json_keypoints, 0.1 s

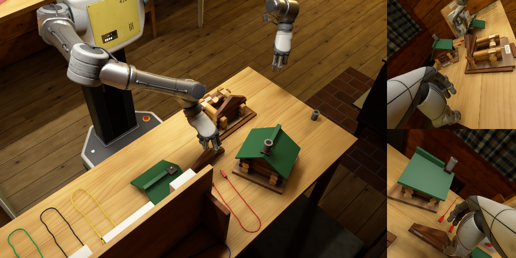R 696 -22 118, 0 0 -100, 100 0 0, 44, tips 14 21 134, 26 81 136, 7 81 135, -11 43 71. L 583 482 141, 0 0 -100, -67 75 0, 37, tips 14 -24 134, 26 -77 136, 7 -77 135, -11 -44 71. Base. Camera 1281 -606 1194, -48 42 -77, 66 75 0
{"right": {"points": [695.5, -21.7, 237.8, 663.7, -22.1, 117.8, 727.4, -22.4, 117.8], "thumb": [13.7, 20.8, 133.9], "index": [25.5, 80.6, 135.7], "middle": [7.1, 80.7, 135.1], "ring": [-10.6, 43.5, 71.1]}, "left": {"points": [582.7, 482.1, 260.9, 563.9, 503.4, 140.9, 601.8, 460.9, 140.9], "thumb": [14.1, -23.8, 134.5], "index": [25.9, -76.9, 135.6], "middle": [6.5, -77.0, 135.2], "ring": [-10.8, -43.7, 71.1]}, "base": [0.0, 0.0, 0.000]}

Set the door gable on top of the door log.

{"right": {"points": [696.1, -22.9, 227.9, 665.2, -23.3, 107.9, 727.0, -23.5, 107.9], "thumb": [13.7, 22.8, 133.9], "index": [25.5, 78.6, 135.6], "middle": [7.1, 79.7, 135.1], "ring": [-10.6, 43.8, 70.4]}, "left": {"points": [582.7, 482.1, 260.8, 563.9, 503.6, 140.8, 601.8, 461.1, 140.8], "thumb": [14.2, -23.9, 133.8], "middle": [6.6, -77.8, 135.3], "ring": [-10.8, -43.7, 71.2]}, "base": [0.2, 0.0, 0.000]}
